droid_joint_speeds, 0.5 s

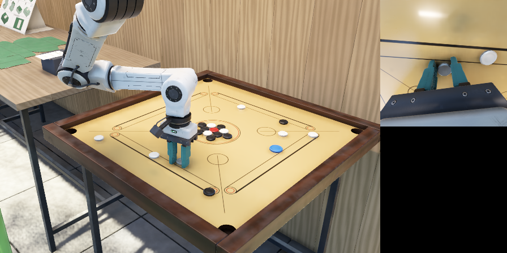R joints -89 52 133 136 -35 -94 -78, 488 -32 14, 0 0 -100, -30 95 0, 31. Torso joints 432. Base. Camera -151 -767 626, 60 65 -46, 73 -68 0

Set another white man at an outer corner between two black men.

[0.01, 0.00, -0.03, 0.02, -0.02, -0.02, 0.01, 0.72, 0.000, 0.000, 0.000, 0.000]
